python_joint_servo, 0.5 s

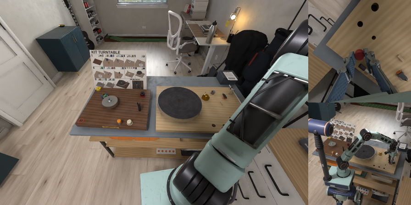R joints 54 38 -4 86 3 56 -18, 335 -470 97, 0 -1 -100, 66 75 -1, 25. Torso joints 356. Base. Camera -2 124 641, 66 -9 -74, -14 -99 0
arm.servo_j([0.938, 0.663, -0.078, 1.500, 0.053, 0.973, -0.312])
arm.gripper.move(0.025)
torso.move(0.356)
base.move(0.000, 0.000, 0.000)

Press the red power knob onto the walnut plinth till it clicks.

arm.servo_j([0.806, 0.422, 0.005, 1.881, -0.010, 0.838, -0.267])
arm.gripper.move(0.015)
